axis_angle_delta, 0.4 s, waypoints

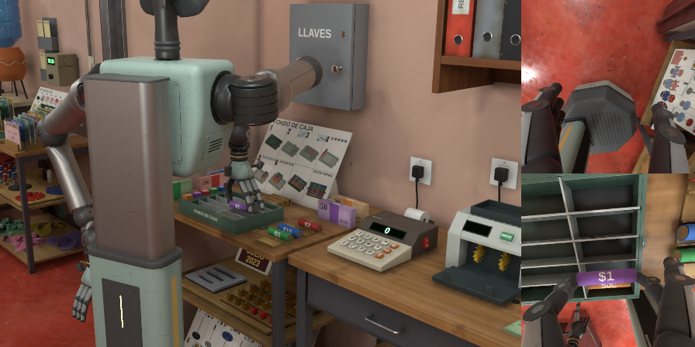R 464 36 880, 0 -1 -100, -35 -94 1, 81, tips 0 -52 145, 23 85 142, 0 46 147, -23 78 145. L 134 371 573, 0 0 -100, 97 -25 0, 126, tips 0 76 145, 23 -74 147, 0 -74 147, -23 -74 147. Base. Camera -1241 -950 1518, 85 45 -26, 47 -88 0

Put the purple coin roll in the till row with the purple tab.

right position: -0.1 -0.2 -0.7; rotation: 0.30 -0.67 -0.68 0.4; gripper: 6.6; thumb: 0.0 3.4 -0.5; index: 0.0 0.0 0.0; middle: 0.0 -4.7 -1.3; ring: 0.0 0.0 0.0
left position: 0.0 0.0 0.0; rotation: -0.88 0.47 -0.01 0.1
base: 0.0 0.0 0.0
